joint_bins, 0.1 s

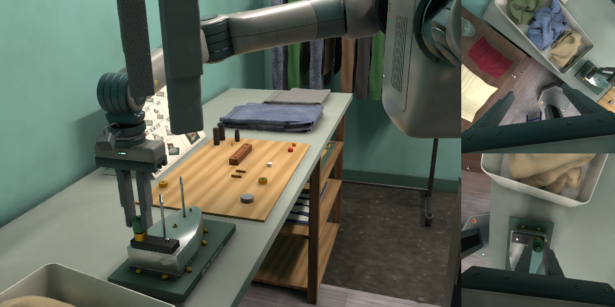R joints 83 2 -96 76 -96 82 0, 617 93 128, 0 0 -100, 96 -26 -1, 25. L joints 135 75 -105 110 -69 112 -112, 444 480 470, 0 0 -100, 50 -86 0, 128. Torso joints 785. Base. Camera 338 871 565, 11 -93 -35, -99 -10 -4

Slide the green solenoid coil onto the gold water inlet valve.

128 128 128 128 128 128 128 31 128 128 128 128 128 128 128 255 128 128 128 128
